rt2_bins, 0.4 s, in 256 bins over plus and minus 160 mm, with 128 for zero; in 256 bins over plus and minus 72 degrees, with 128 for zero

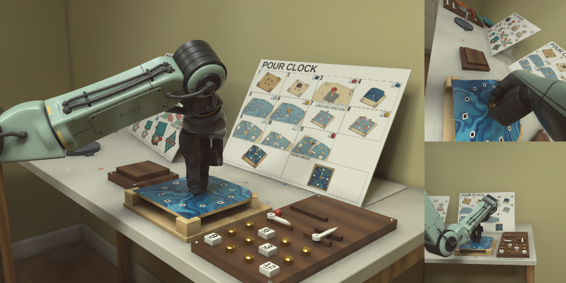R 615 109 875, 0 0 -100, 37 93 0, 12, tips 19 41 148, 32 71 150, 8 73 150, -13 48 75. Camera 396 -686 1164, 29 93 -24, 95 -30 0

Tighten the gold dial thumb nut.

0 127 129 127 128 128 71 255 129 128 128 128 129 128 128 128 128 128 129 124
